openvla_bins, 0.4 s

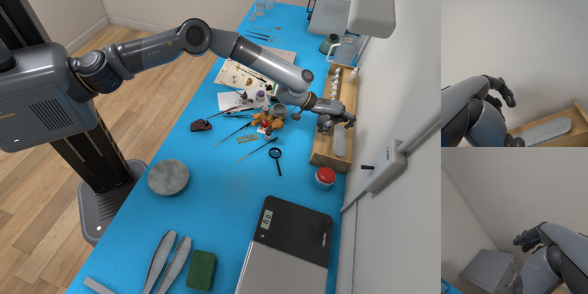R -548 252 427, 85 38 37, -14 83 -54, 96, tips 17 -13 122, 29 106 123, 6 107 125, -18 107 121. L 409 -63 862, 48 69 55, -86 24 45, 29, tips 17 -15 108, 27 -77 109, 6 -44 75, -13 -40 67. Camera 774, 0 -59 -81

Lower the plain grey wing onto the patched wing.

128 128 128 128 128 128 255 128 128 128 128 128 128 128 128 128 128 128 128 117 123 121 122 131 121 77 128 128 128 128 128 128 128 128 128 128 128 128
